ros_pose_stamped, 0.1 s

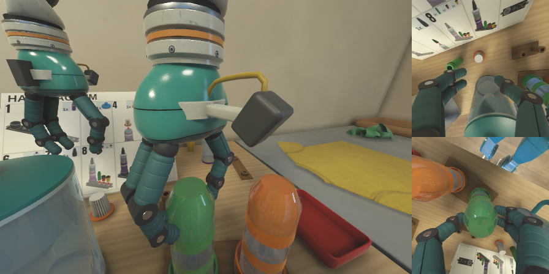R 326 -3 932, -1 2 -100, -61 79 2, 49, tips 0 -34 145, 12 32 146, -12 32 146. L 453 203 963, 1 2 -100, -18 -98 -2, 49, tips 0 34 146, 12 -32 147, -12 -32 147. Base. Head -5 21. Camera 199 -9 1065, 93 -9 -35, -10 -100 0
right_pose: {position: {x: 0.3257, y: -0.0033, z: 0.9325}, orientation: {x: 0.320, y: -0.947, z: -0.010, w: 0.002}}
right_gripper: {position: 0.0494}
right_thumb: {thumb_x: 0.0000, thumb_y: -0.0344, thumb_z: 0.1448}
right_index: {index_x: 0.0115, index_y: 0.0320, index_z: 0.1457}
right_middle: {middle_x: -0.0115, middle_y: 0.0322, middle_z: 0.1462}
left_pose: {position: {x: 0.4530, y: 0.2032, z: 0.9628}, orientation: {x: -0.996, y: 0.090, z: -0.003, w: 0.010}}
left_gripper: {position: 0.0494}
left_thumb: {thumb_x: 0.0000, thumb_y: 0.0341, thumb_z: 0.1457}
left_index: {index_x: 0.0115, index_y: -0.0324, index_z: 0.1466}
left_middle: {middle_x: -0.0115, middle_y: -0.0324, middle_z: 0.1467}
base: {forward: 0.0000, left: 0.0000, turn_left: 0.000}
head: {pan: -0.096, tilt: 0.362}

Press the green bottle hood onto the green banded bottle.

right_pose: {position: {x: 0.3258, y: -0.0039, z: 0.9306}, orientation: {x: 0.320, y: -0.947, z: -0.009, w: 0.004}}
right_gripper: {position: 0.0364}
right_thumb: {thumb_x: 0.0000, thumb_y: -0.0354, thumb_z: 0.1448}
right_index: {index_x: 0.0115, index_y: 0.0330, index_z: 0.1457}
right_middle: {middle_x: -0.0115, middle_y: 0.0332, middle_z: 0.1462}
left_pose: {position: {x: 0.4538, y: 0.2034, z: 0.9638}, orientation: {x: -0.996, y: 0.090, z: -0.004, w: 0.010}}
left_gripper: {position: 0.0500}
left_thumb: {thumb_x: 0.0000, thumb_y: 0.0343, thumb_z: 0.1452}
left_index: {index_x: 0.0115, index_y: -0.0328, index_z: 0.1467}
left_middle: {middle_x: -0.0115, middle_y: -0.0328, middle_z: 0.1467}
base: {forward: 0.0000, left: 0.0002, turn_left: 0.000}
